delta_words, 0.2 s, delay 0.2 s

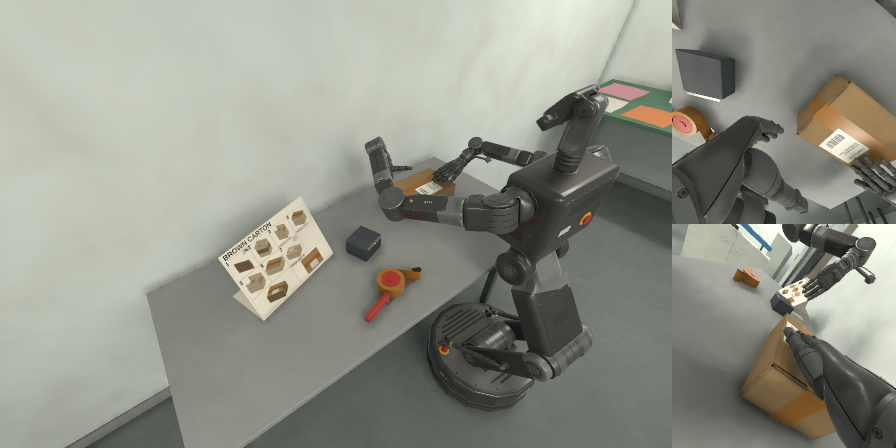R 496 994 1346, -27 95 -15, -82 -31 -48, 29, tips 55 104 74, 27 144 97, 4 153 102, -18 144 98, -41 125 83. L 235 839 1188, 89 44 14, 40 -88 25, 96, tips 15 12 123, 21 -105 124, 4 -106 125, -13 -106 122, -28 -104 102. Base. Camera 1876, -5 67 74, 100 8 0

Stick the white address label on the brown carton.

R right 52 up 34 away 3 cw 6 open 1t500500500i500502497m500500500r500500500l500500500 L right 1 tipaway 0t500500500i500500500m500500500r500501500l500500500
